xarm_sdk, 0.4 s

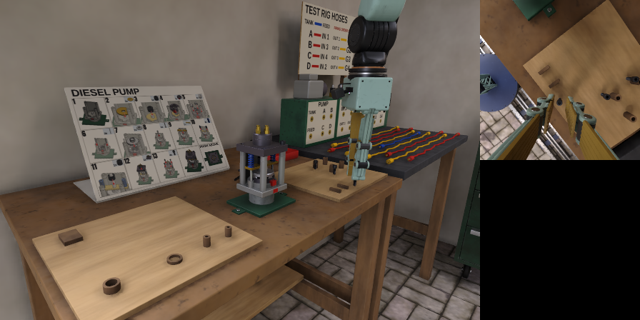R 505 -330 47, 0 1 -100, 72 -69 -1, 27. Camera 141 435 283, 71 -65 -26, -68 -74 1
arm.set_servo_cartesian([505.3, -329.7, 47.0, -179.7, -0.1, 46.4])
arm.set_gripper_position(130)

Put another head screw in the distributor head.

arm.set_servo_cartesian([504.4, -329.6, 40.1, -179.9, -0.1, 46.4])
